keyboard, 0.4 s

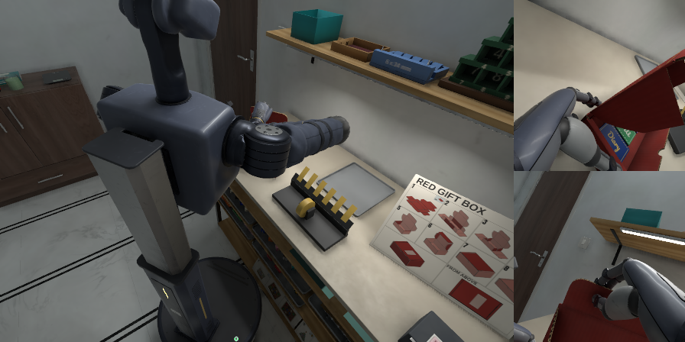R 27 557 1018, 7 58 81, 31 -79 53, 0, tips 16 47 122, 24 60 125, 6 59 124, -10 43 56, -22 41 51. L -24 736 1041, 38 42 -82, -81 -28 -52, 96, tips 15 12 123, 23 -98 126, 6 -107 125, -10 -40 66, -22 -40 59. Base. Camera 807, 2 67 74, 100 -2 0

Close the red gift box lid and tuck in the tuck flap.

R> a3 f9 s5 i8 l4 middle 0 -1 0 L> index 0 -1 0
